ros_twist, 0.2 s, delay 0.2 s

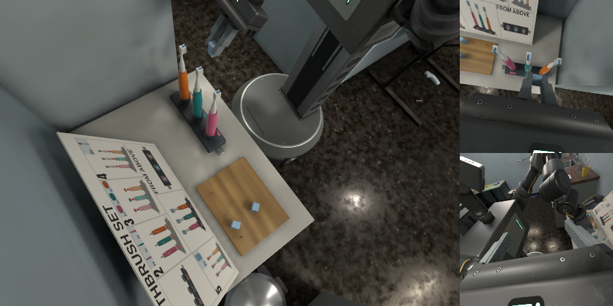R 351 -138 1288, -29 89 -35, 96 29 -5, 110. L 531 72 1044, 57 4 -82, 7 -100 0, 17. Base. Camera 754 425 1500, -27 -24 -93, -87 49 12

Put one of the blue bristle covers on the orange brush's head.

right_twist: {linear: {x: 0.000, y: 0.000, z: 0.000}, angular: {x: 0.00, y: 0.00, z: 0.00}}
right_gripper: {position: 0.110}
left_twist: {linear: {x: 0.046, y: -0.072, z: 0.010}, angular: {x: 0.01, y: 0.00, z: 0.05}}
left_gripper: {position: 0.000}
cmd_vel: {linear: {x: 0.000, y: 0.000}, angular: {z: 0.00}}
